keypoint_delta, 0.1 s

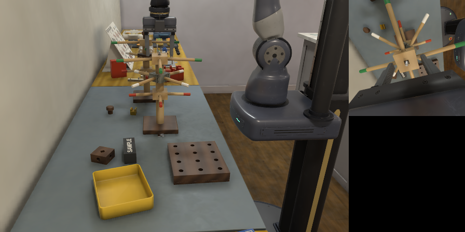R -50 233 1077, 0 100 0, 100 0 7, 71. Base. Camera 1323, 0 40 91, 100 -1 0

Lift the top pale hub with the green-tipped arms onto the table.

R500502500540500504460500498 B500500500
